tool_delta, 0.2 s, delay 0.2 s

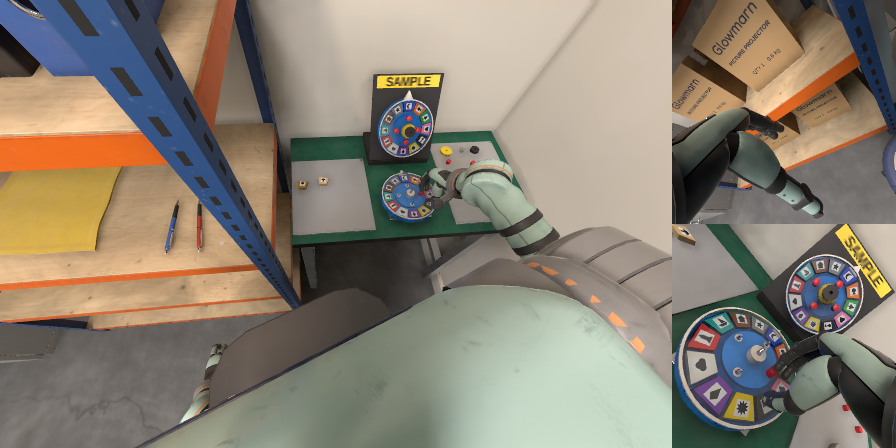R 266 538 366, 0 100 1, -18 -1 98, 25, tips 13 20 104, 20 58 105, 5 58 105. L -280 823 -44, 0 100 0, 42 0 -91, 81, tips 13 10 103, 18 -89 104, 3 -90 105. Base. Camera 903, 4 89 45, 100 -4 0

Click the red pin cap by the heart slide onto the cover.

R491506500501500494501t500501500i500501501m500500500 L500500500500500500500t500500500i500500500m500500500 B500500500
